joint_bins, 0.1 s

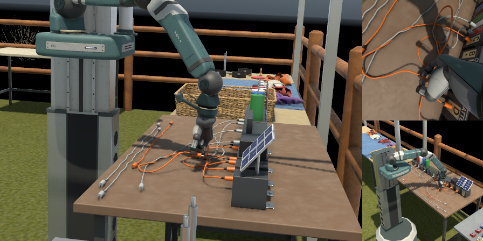R joints -65 77 65 41 -99, 334 493 50, 56 -22 -80, -78 20 -59, 0, tips 17 37 105, 18 58 107, 6 44 63. Torso joints 839. Base. Camera 1893 642 498, -97 -12 -21, -13 99 4

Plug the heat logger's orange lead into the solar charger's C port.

119 132 123 130 128 0 128 128 128 128 128 128 128 128 128 128 128 128 128
